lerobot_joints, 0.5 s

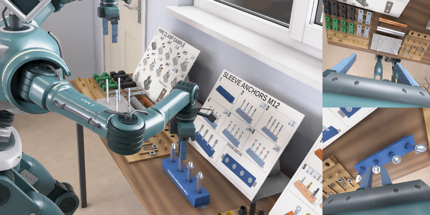R joints 71 61 -74 101 -99 92 -126, 454 -322 859, -1 -1 -100, -26 -97 1, 22. L joints 116 55 -87 106 -69 108 -125, 402 253 1089, 0 0 -100, 0 -100 0, 110. Torso joints 335. Base. Camera -84 -1330 1547, 38 82 -42, 92 -40 4
{"right_j1.pos": 71.3, "right_j2.pos": 61.3, "right_j3.pos": -73.7, "right_j4.pos": 101.1, "right_j5.pos": -98.8, "right_j6.pos": 92.1, "right_j7.pos": -126.5, "right_grip.pos": 20, "left_j1.pos": 115.6, "left_j2.pos": 55.4, "left_j3.pos": -87.0, "left_j4.pos": 106.2, "left_j5.pos": -68.5, "left_j6.pos": 108.5, "left_j7.pos": -125.2, "left_grip.pos": 100, "t1.pos": 335.4, "forward.pos": 0.0, "left.pos": 0.0, "turn_left.pos": 0.0}

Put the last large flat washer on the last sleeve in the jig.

{"right_j1.pos": 71.4, "right_j2.pos": 61.3, "right_j3.pos": -73.6, "right_j4.pos": 101.2, "right_j5.pos": -98.7, "right_j6.pos": 92.2, "right_j7.pos": -126.5, "right_grip.pos": 34, "left_j1.pos": 115.6, "left_j2.pos": 55.4, "left_j3.pos": -87.0, "left_j4.pos": 106.2, "left_j5.pos": -68.5, "left_j6.pos": 108.5, "left_j7.pos": -125.2, "left_grip.pos": 100, "t1.pos": 335.4, "forward.pos": -0.1, "left.pos": -0.2, "turn_left.pos": 0.0}
